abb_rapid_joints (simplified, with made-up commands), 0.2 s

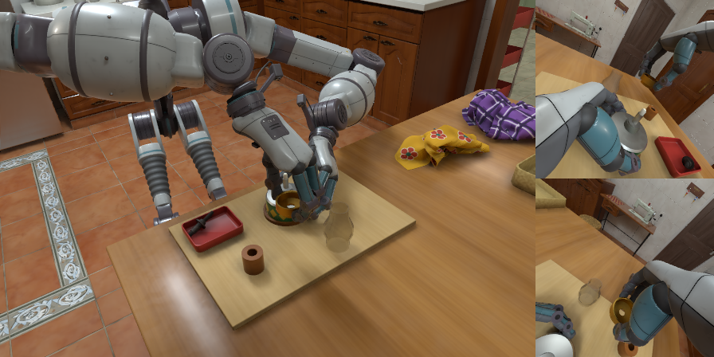R joints 148 23 -108 101 -106 61 -110, 783 97 964, 0 1 -100, 96 27 0, 47, tips 21 24 153, 34 92 155, 9 90 154. L joints 55 67 -32 131 45 -30 94, 658 149 866, 17 -87 -47, -98 -19 -1, 84, tips 22 -7 153, 30 -111 155, 6 -111 154. Torso joints 293. Base. Camera 1278 -120 1388, -77 28 -57, 38 92 -7
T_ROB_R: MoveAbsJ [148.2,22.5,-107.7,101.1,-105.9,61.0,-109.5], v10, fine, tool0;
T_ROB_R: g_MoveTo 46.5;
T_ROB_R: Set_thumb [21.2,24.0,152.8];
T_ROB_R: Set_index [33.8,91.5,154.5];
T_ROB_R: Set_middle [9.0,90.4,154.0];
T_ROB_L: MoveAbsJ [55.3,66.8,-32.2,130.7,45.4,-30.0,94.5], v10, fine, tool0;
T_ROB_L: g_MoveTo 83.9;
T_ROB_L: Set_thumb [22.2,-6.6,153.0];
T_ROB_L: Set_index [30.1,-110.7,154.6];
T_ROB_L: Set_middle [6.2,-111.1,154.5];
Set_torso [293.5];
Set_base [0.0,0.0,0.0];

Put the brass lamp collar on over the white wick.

T_ROB_R: MoveAbsJ [149.3,23.5,-105.6,106.0,-104.5,60.3,-112.7], v300, fine, tool0;
T_ROB_R: g_MoveTo 32.0;
T_ROB_R: Set_thumb [23.2,40.7,149.8];
T_ROB_R: Set_index [32.4,83.4,152.8];
T_ROB_R: Set_middle [8.8,82.6,152.0];
T_ROB_L: MoveAbsJ [55.3,66.9,-32.2,130.6,45.5,-29.9,94.4], v10, fine, tool0;
T_ROB_L: g_MoveTo 69.0;
T_ROB_L: Set_thumb [20.7,-23.7,152.4];
T_ROB_L: Set_index [29.2,-99.9,154.9];
T_ROB_L: Set_middle [5.9,-104.0,153.5];
Set_base [0.0,-0.1,0.0];
